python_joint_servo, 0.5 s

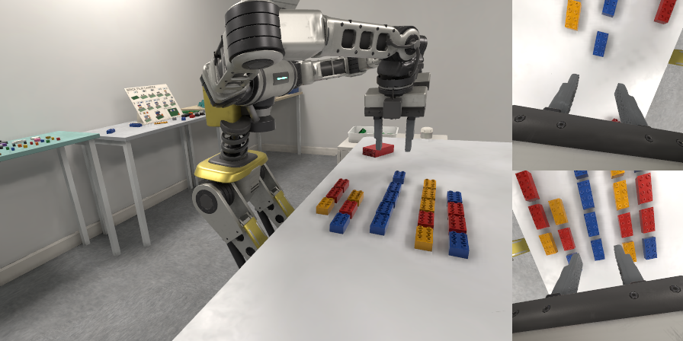R joints 114 48 -109 105 111 -74 -34, 435 -164 194, 2 22 -98, 100 -5 1, 48. L joints 95 54 -84 101 103 -91 -44, 446 211 202, -1 -21 -98, -100 4 0, 54. Torso joints 336. Base. Camera 476 -887 373, -45 84 -31, 89 45 -7
right.servo_j([1.982, 0.837, -1.905, 1.840, 1.944, -1.294, -0.595])
right.gripper.move(0.048)
left.servo_j([1.654, 0.939, -1.462, 1.756, 1.801, -1.583, -0.771])
left.gripper.move(0.054)
torso.move(0.336)
base.move(0.000, 0.000, 0.000)

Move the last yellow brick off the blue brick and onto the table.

right.servo_j([2.003, 0.895, -1.895, 1.861, 1.956, -1.339, -0.624])
left.servo_j([1.655, 0.939, -1.462, 1.758, 1.801, -1.583, -0.769])
